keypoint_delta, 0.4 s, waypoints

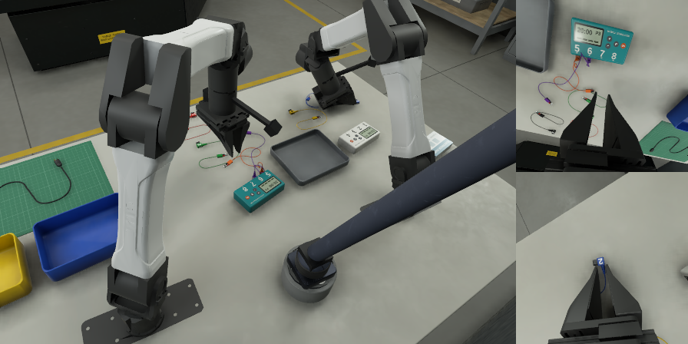R 327 617 884, 52 84 14, 23 2 -97, 15. L -21 532 553, -3 100 1, -74 -2 -67, 18. Camera 631, 4 73 68, 100 -6 0

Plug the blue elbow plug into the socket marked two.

R499499500499501498499501498 L500500500500500500500500500
